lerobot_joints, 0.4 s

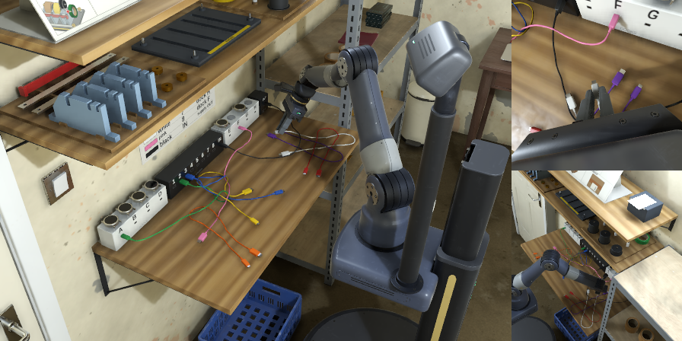R joints 40 45 72 32 61 -94, 540 -272 982, 36 30 -88, 62 -78 -1, 12. Torso joints 528. Base. Camera -216 1256 2085, 39 -69 -60, -88 -48 -1
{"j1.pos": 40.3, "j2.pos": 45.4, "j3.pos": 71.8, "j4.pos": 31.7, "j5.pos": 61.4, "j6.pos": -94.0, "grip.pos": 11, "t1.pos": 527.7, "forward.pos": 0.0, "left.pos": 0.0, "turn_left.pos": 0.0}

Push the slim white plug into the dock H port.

{"j1.pos": 38.7, "j2.pos": 52.3, "j3.pos": 58.1, "j4.pos": 27.0, "j5.pos": 53.8, "j6.pos": -62.3, "grip.pos": 0, "t1.pos": 527.7, "forward.pos": 0.2, "left.pos": -0.1, "turn_left.pos": 0.0}
